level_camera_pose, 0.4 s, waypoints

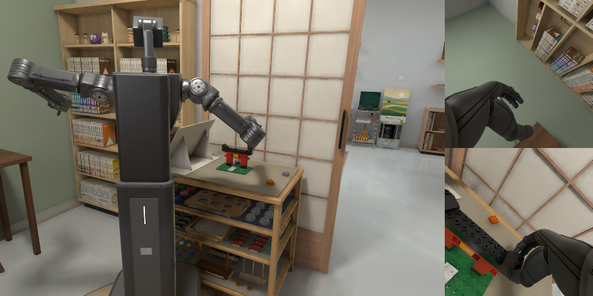R 177 435 1644, 0 100 1, 44 -1 90, 26, tips 12 19 104, 20 58 105, 5 58 105, -9 36 47, -18 35 43. L -930 233 1625, -48 71 52, 48 71 -52, 41, tips 13 -12 104, 20 -66 105, 5 -66 105, -8 -33 55, -18 -33 50. Base. Camera 578, 1 25 97, 100 -3 0
R544609661500600501544499590026t500500500i500500500m500500500r500500500l500500500 L268558656452571552548571448041t500500500i500500500m500500500r500500500l500500500 B500500500

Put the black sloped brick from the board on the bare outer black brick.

R544609661500600501544499590033t500496500i500504500m500504500 Ll501500500
